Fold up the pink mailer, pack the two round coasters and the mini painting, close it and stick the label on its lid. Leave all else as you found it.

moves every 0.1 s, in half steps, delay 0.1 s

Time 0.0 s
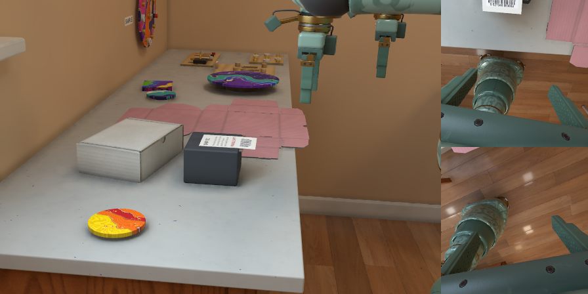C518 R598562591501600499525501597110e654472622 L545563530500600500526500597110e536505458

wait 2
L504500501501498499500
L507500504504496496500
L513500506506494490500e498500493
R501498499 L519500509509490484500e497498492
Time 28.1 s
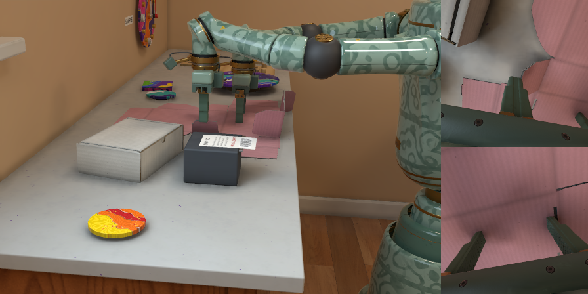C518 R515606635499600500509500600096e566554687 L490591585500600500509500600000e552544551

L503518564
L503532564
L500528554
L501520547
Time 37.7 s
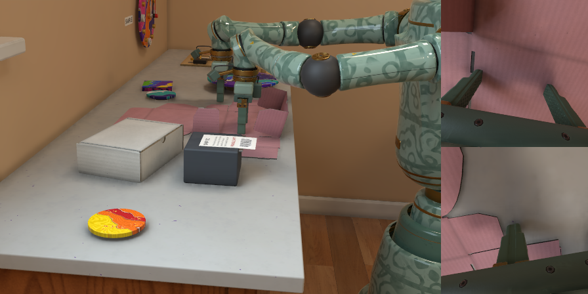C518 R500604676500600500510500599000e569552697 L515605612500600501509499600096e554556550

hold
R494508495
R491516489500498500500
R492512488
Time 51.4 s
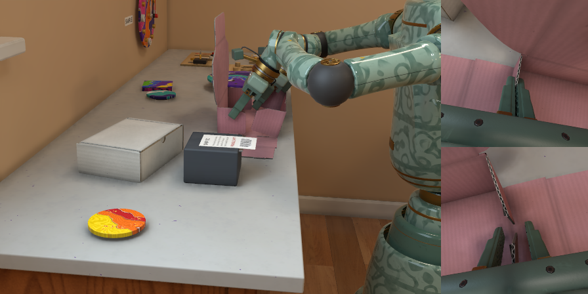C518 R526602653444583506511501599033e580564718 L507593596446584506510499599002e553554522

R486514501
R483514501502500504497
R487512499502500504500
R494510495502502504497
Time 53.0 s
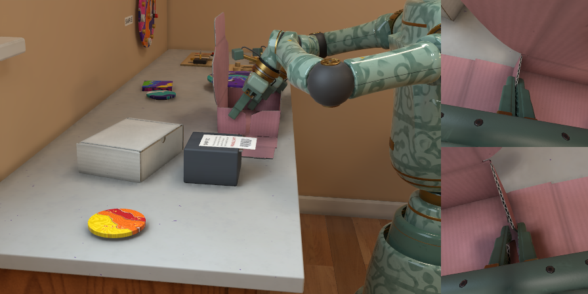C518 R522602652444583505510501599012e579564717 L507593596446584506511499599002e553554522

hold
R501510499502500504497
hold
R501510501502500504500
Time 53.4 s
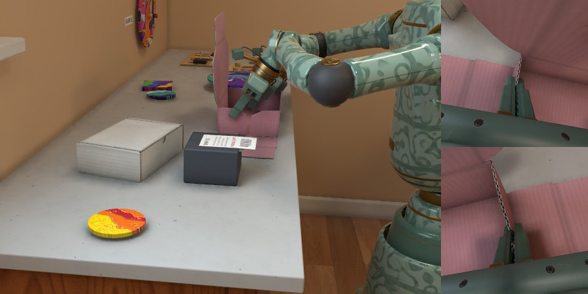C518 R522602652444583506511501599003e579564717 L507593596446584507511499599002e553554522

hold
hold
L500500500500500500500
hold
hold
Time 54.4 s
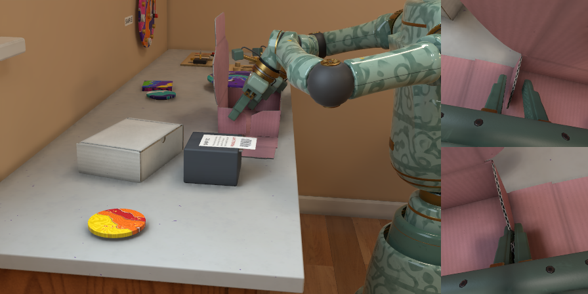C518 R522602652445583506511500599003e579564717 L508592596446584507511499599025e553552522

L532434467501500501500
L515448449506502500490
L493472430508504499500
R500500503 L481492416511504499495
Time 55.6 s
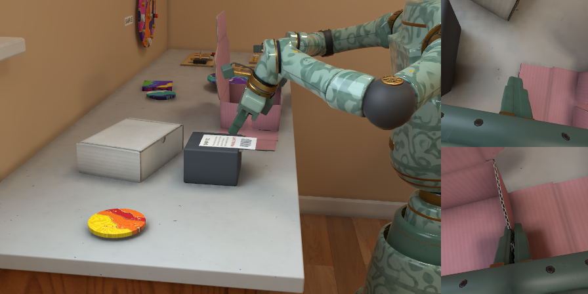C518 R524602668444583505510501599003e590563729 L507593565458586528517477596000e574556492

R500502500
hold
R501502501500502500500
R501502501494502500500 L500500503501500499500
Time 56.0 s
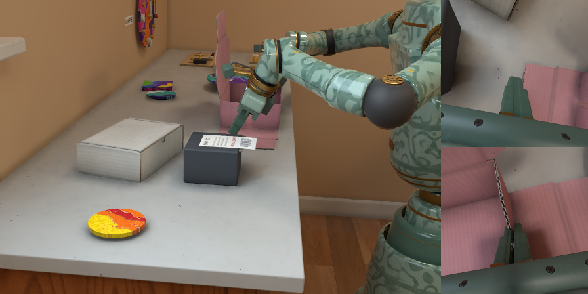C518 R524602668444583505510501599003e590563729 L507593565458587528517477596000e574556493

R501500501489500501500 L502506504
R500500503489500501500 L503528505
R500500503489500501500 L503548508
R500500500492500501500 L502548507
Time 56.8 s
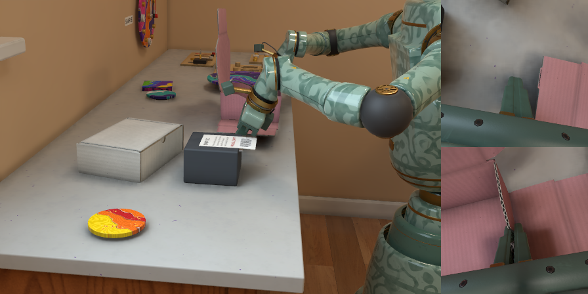C518 R524602669443582498511510599003e594563731 L508603572459587529517476596000e572561496

R501502499506500500500 L503442532
R501502496507500498500 L505430537500500500500
R501502496507500498500 L506430545
R500502497506500500500 L505434555
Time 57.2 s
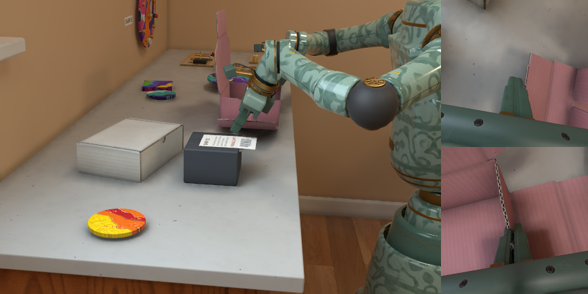C518 R524602669444583502510504599003e592563730 L509592578459587528516477596000e566556501

R500502497506500500500 L504440562
L506448572
L508458579
L508468582
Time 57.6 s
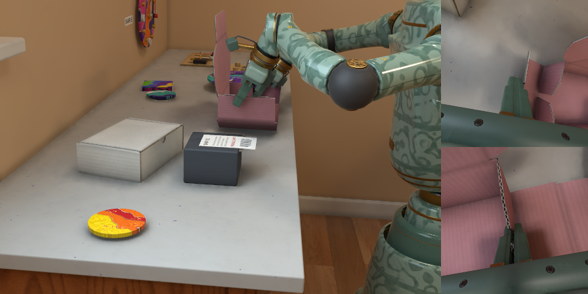C518 R524602669444583505510501599003e591563729 L510580591459587528516477596000e557549512

L508474582500500500525
L507484570
L503490551503500500540
L501510533506502500527
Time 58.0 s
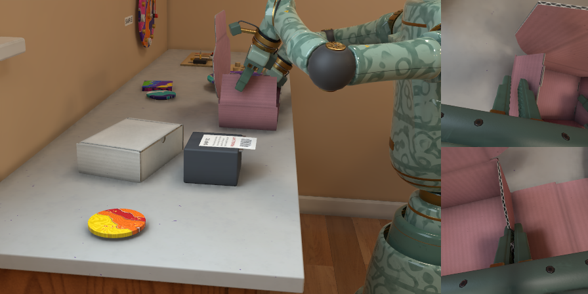C518 R524602669444583505511501599003e590563729 L512575607459587527516477596039e552545524

L500528524510504501530
L500544518508502499500
L501550517503500500504
L502556515494500500500
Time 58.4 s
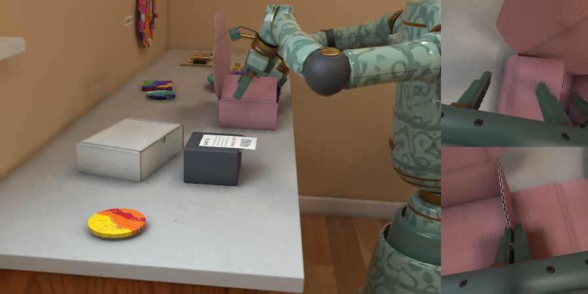C518 R524602669444583505511501599003e590563729 L512583612460586533517472594074e552552526

L504554517487498502482
L504546511479496503500
L503538503473494503476
L503540500473494503500
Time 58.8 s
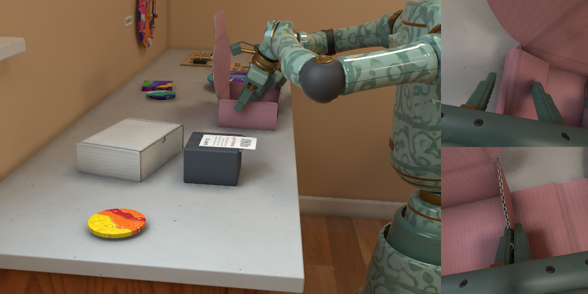C518 R524602669444583505511501599003e590563729 L513591615458588523515482597042e550553533

L501540496473494503485
L499528492480496501500
L501518487487498499490
L500510482493498499490
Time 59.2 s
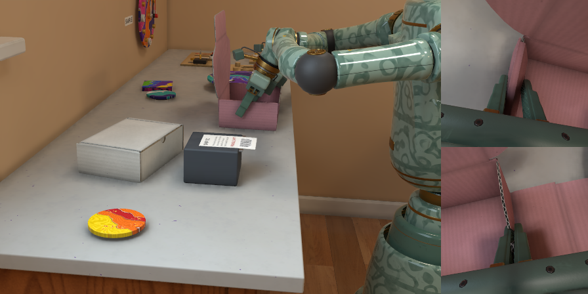C518 R524602669444583505511501599003e590563729 L513596615455589508512497599021e549552539

L499504477493498499490
L497502482
L495500488
R501502501500500500500 L495502490493498499495
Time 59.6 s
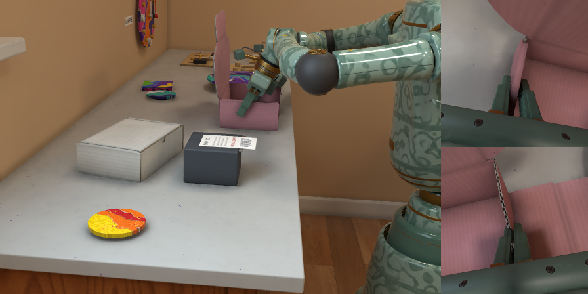C518 R524602668444583506511501599003e590563728 L513596613455589508511497599014e549551537

hold
hold
L496514496496500499500
L493526499
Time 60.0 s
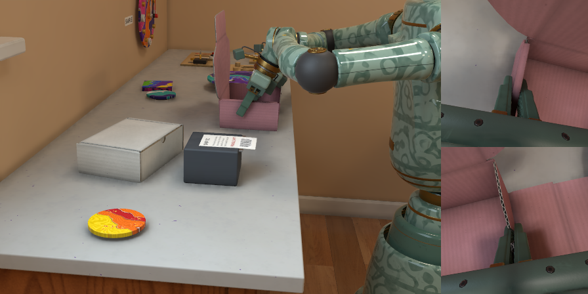C518 R524602668444583506512501599003e590563728 L513596613455589507512498599010e549551537

L494536500
L496540499
L499538499499500499500
L499534499
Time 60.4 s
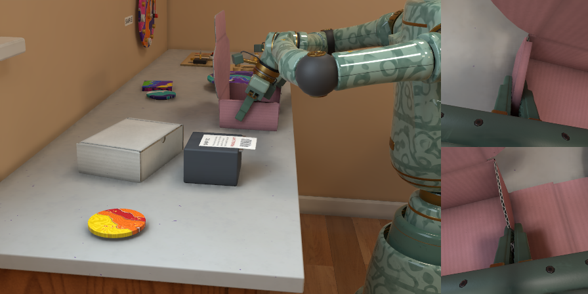C518 R524602668444583506511501599003e590563728 L512601613455589506513500599010e549554538

L499528499
L499526499
L499522499
L499522499
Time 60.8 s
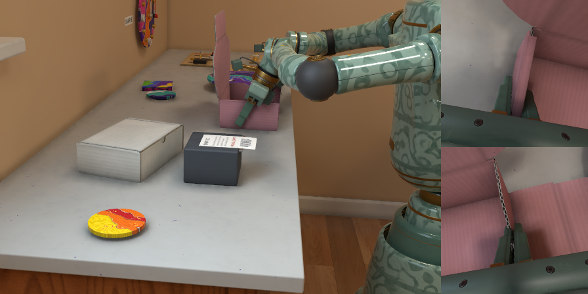C518 R524602668444583506511501599003e590563728 L512603613456590506512500599010e549555538

L499522499
hold
hold
R499502501500500500500
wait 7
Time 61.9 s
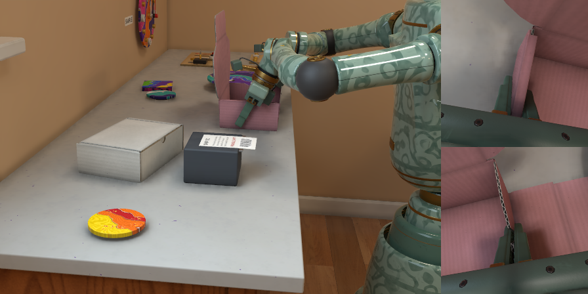C518 R524602668444583506512501599003e590563728 L512603613457590506512500599010e549555538

R497502500500500500523 L500510500500500500497
R503494500 L501502501
R525462496500498500500 L501500501
R549426496
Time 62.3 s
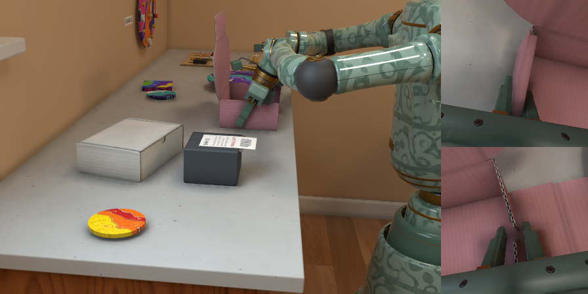C518 R526599668445583506511501599026e590561729 L512603613457590506512500599009e549555538

R554412500
R542418510500500500490
R515438529496500499500
R489456549493498499491 L500500497
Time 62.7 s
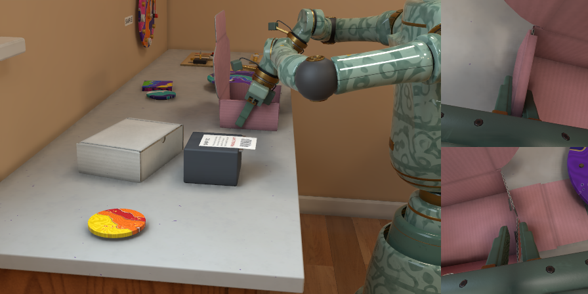C518 R534583670444583505511502599016e593551734 L513603613457590506512499599009e549555538

R462474568492498501500 L497500479
R447492578492498501494 L496500456
R449514573489496498500 L494500444
R461534562484496494500 L494500444
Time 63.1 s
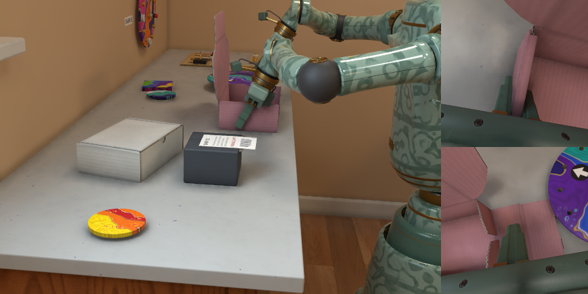C518 R525581686445583497509509599000e603552739 L512603605457590506512499599009e551555531

R477564547478494489500 L495500445
R491580532475492483500 L495500445
R498554517484494488500 L495500445
R502518504 L495500448
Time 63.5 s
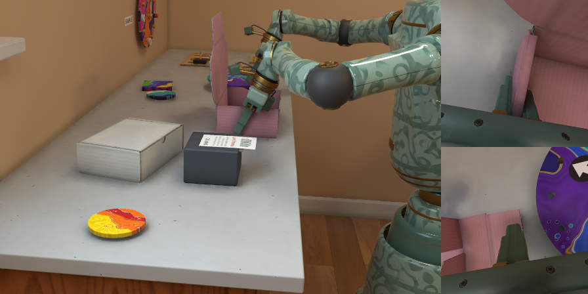C518 R521594693454587482505523597000e608556741 L510603592457590506513499599009e554556521

L498500466
R501500499
hold
hold
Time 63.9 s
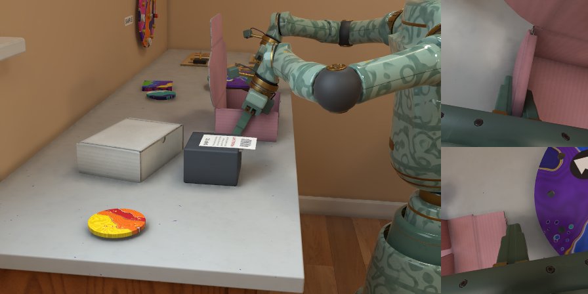C518 R522594693454587482505523597000e608556741 L510603590457590506512499599009e556556517

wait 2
R501498499
R504496498
R504498498
hold
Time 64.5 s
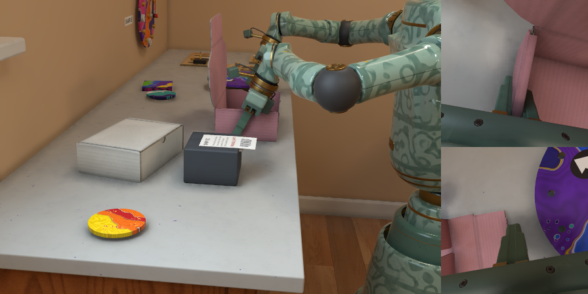C518 R522594693454587482505523597000e608556741 L510603590457590506512499599009e556556517

hold
hold
R501500499497502500500 L501500499504500501500
R501504499 L500498497510500501500
R501526496 L500498497513500501500
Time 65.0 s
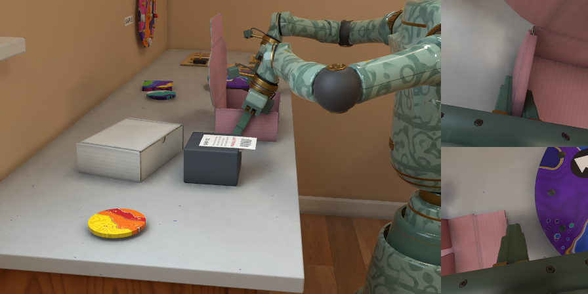C518 R522594693453587481506524597000e609556741 L510603589457590509512496599009e557556516

R499548492 L500498497513500501500
R499548492
R501532490
R500516473
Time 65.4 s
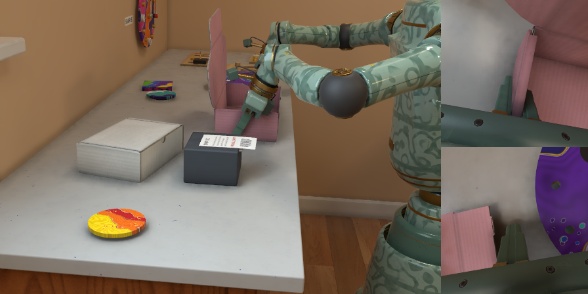C518 R522603691454587481506524597000e609560740 L510603589457589514512491599009e558557513

R496500456
R496468456 L500500500499500501500
R498442466 L500500500496500502500
R498430460 L502500507493502502500
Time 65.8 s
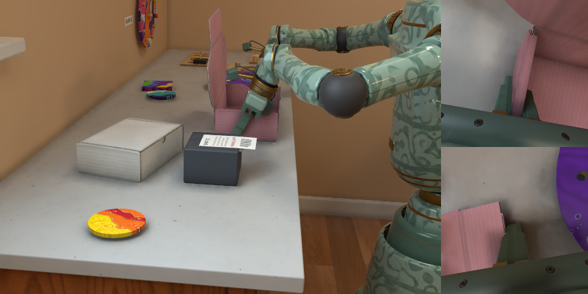C518 R521600684453586482507524597000e603560738 L509603588457590512512493599009e558557514

R496430454 L502500507495502503500
R494434444 L502500507496502502500
R493440435 L500500506496502502500
R493450430
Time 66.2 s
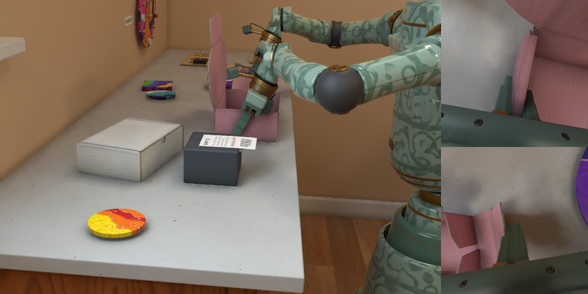C518 R520584672453587482507524597000e594555733 L509603589457590506512499599009e556556517

R492456424
R491466417 L501500501500500503500
R492476415500500500525
R493482432
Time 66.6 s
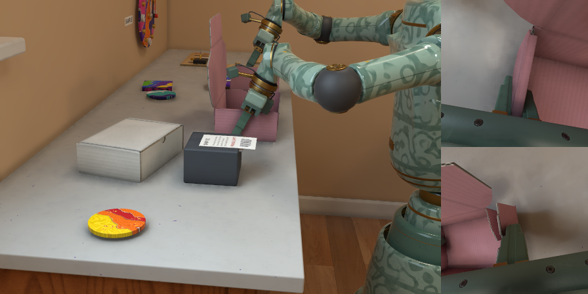C518 R518577658453587482506524597000e581551724 L509603589457590506512500599009e556556517

R494488452500500500540
R495508469494498500527
R494528476490496502530 L501500501
R497544482
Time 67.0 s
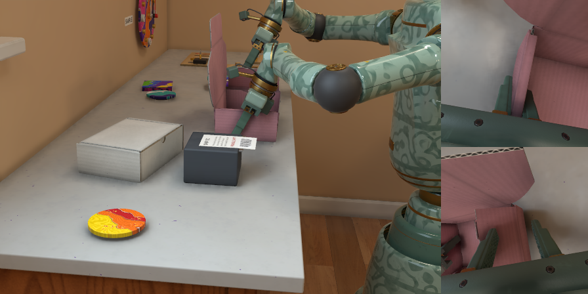C518 R516577648454586480506526596067e577552719 L509603589457590506513499599009e556556517

R499552483497500500504
R500554484506502500500
R500552484511502499482
R502544489520504499500
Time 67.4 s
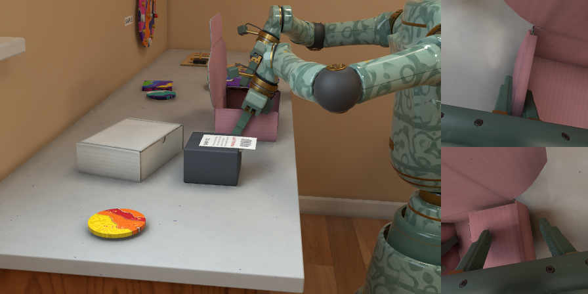C518 R516587644453586480506526596074e576558716 L510603589457590506512499599009e556556517

R502538494527506497470
R504540498530506497500
R503540503527506497485
R502528507518504497500
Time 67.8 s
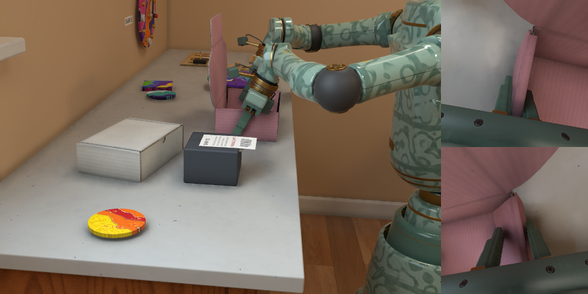C518 R516596644454589498511508599023e571557709 L510603589457590506512500599009e556556517

R503520508511502496490
R504512514505500497490
R504506517504500496490
R504504514505500497490
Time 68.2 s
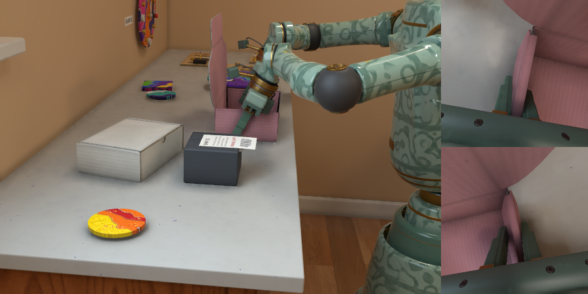C518 R516596644454589502512503599020e571556709 L510603589457590506513499599009e556556517

R501500511
hold
hold
hold
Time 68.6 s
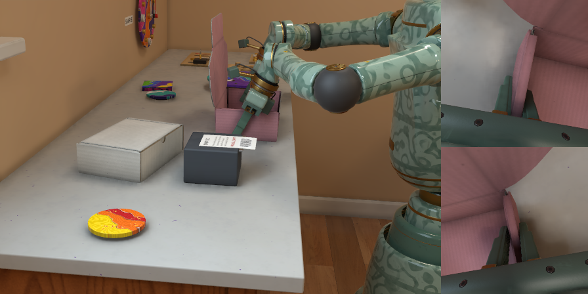C518 R517596645454589502512504599015e572556710 L510603590457590506513499599009e556556517

hold
R500504506507500498494
R500504506506500500504
R499504504504500498504
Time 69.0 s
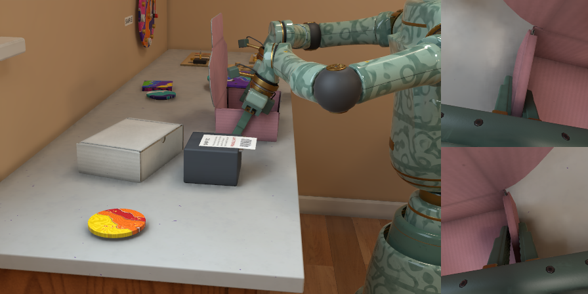C518 R517595645454589503512502599013e571555709 L510603590457590506513499599009e556556517

R500504503
hold
hold
R502518504503502500500
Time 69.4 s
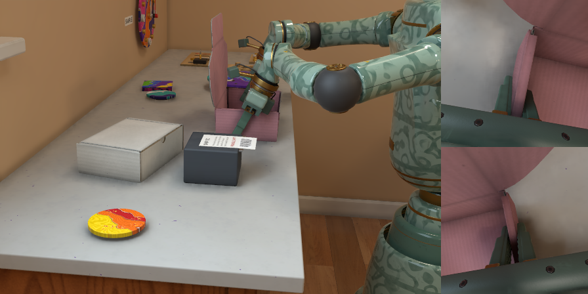C518 R517595646454589504512502599011e571555709 L510603590457590506513499599009e556556517

R503532505
R504542504503502497500
R503542503
R500536503
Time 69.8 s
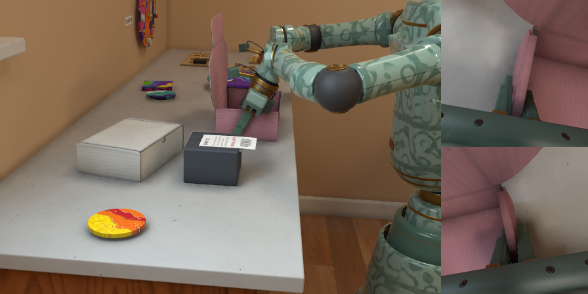C518 R517601646455589505512501599010e572558709 L510603590457590506513499599009e556556517

R500534503
R499530504
R499526504
R497522503
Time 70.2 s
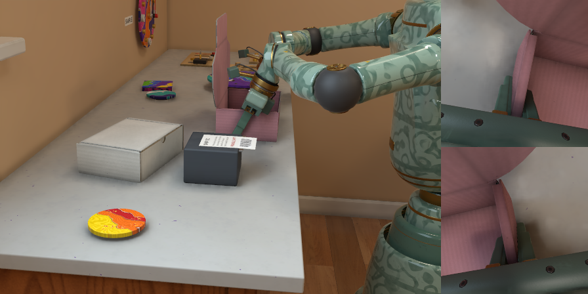C518 R517603646455589505512501599010e572560709 L510603590457590506513499599009e556556517

R497522503
hold
hold
R499510501499502501524 L500500500499500501525
R501492499 L500492500500500500500
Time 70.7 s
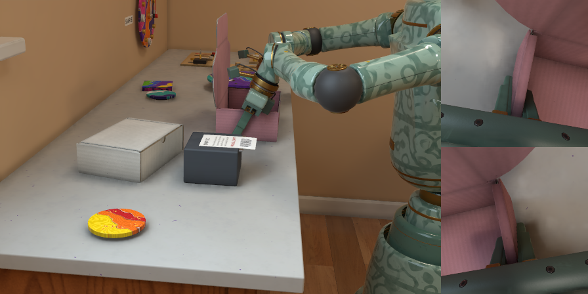C518 R517603646456590505512501599010e572560709 L510603590457590506513499599009e556556517

R507450498 L506454500
R511406499500500503500 L513412498
R517392505 L513398488
R523402513500500500500 L508412475500500500508
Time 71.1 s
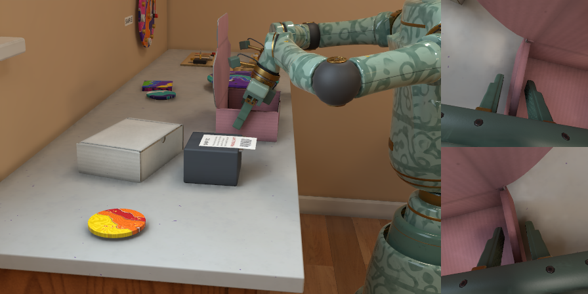C518 R519591645455589504512501599034e571549710 L511591589457590506513499599034e555547515

R531424528500500494500 L497436455500500500500
R541446544498500487500 L489456434500500500508
R552470565497500482500 L482476415
R562486581499498477500 L477492402499500501509
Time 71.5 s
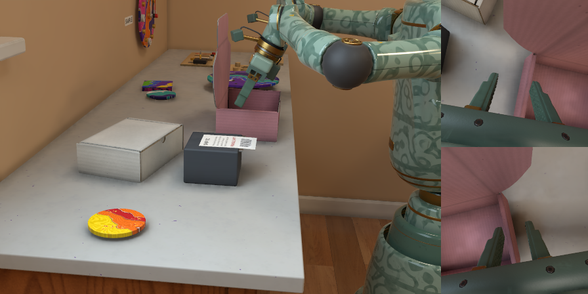C518 R528576655462592503512501599034e576540719 L509578575456590507513499599050e561542505

R567496591499498477500 L474500394
R570500593497498476497e572500569 L473500391499500501508
R570502593497500476497e578506566 L473500391
R570502593499500477500 L472500393500500500509
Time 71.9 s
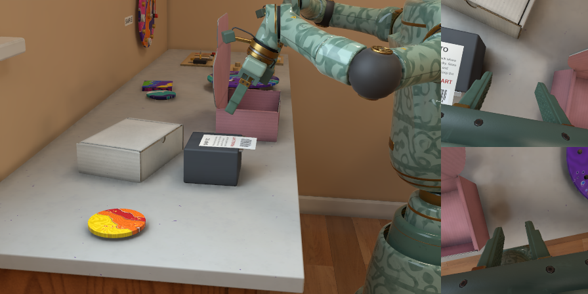C518 R542576674477597501511501599031e592539734 L503578552455589506513500599067e572544493

R570500593499498477500 L472500393
R570500593498498475500 L473500391499498501509
R570500593498500475500 L473500391
R565500587499500477500 L472500393500500503508
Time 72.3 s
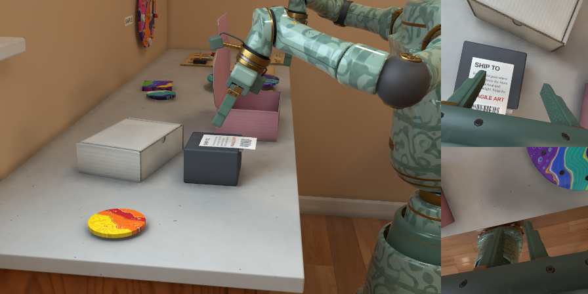C518 R555576691492600500510501599031e611538744 L497578532455589506513500599085e580545486

R542500556499500486500 L474500394
R516500522 L473500391499500501509
L472500393
L472500393499500501508
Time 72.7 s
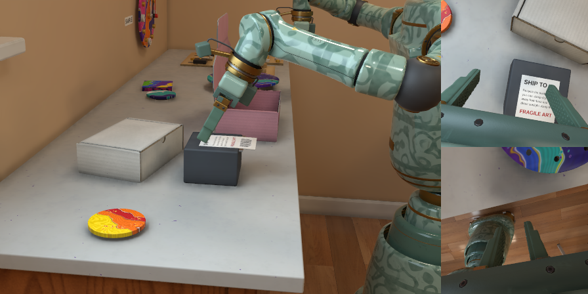C518 R562576701500600499511501599031e617538746 L490578508454589507513499599102e583546484

R503500500 L474498394
R503500500 L475498401
L485500439499498501500
hold
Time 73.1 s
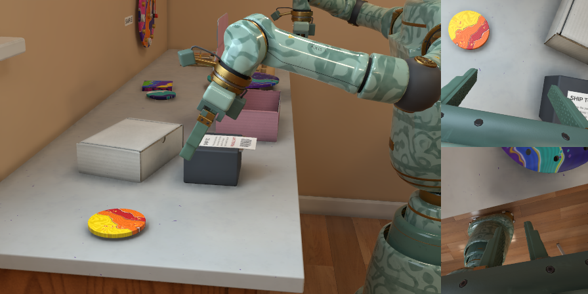C518 R562576701500600500511500599031e617538746 L485578487454589507513499599110e581546486

hold
L500498503
hold
B503507500
